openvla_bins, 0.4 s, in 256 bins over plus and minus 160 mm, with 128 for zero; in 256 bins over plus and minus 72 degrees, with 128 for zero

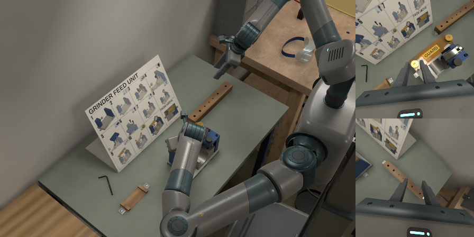R 171 -205 1903, -40 47 79, 9 -84 54, 49. L -4 113 1700, -20 24 95, 93 -26 27, 36. Camera 1487, 4 -65 -76

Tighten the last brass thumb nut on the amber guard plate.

128 128 128 128 128 128 98 127 128 130 110 133 122 72
